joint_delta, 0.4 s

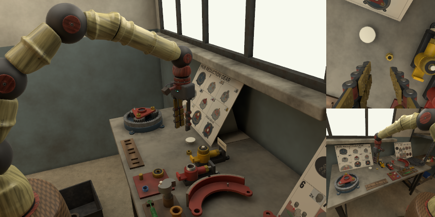R joints 8 25 22 71 1 62 -8, 695 -93 933, -1 2 -100, -1 -100 -2, 35. Torso joints 121. Camera 21 -829 1432, 57 72 -39, 76 -64 -8

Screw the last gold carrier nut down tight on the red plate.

R518528525502491440400500
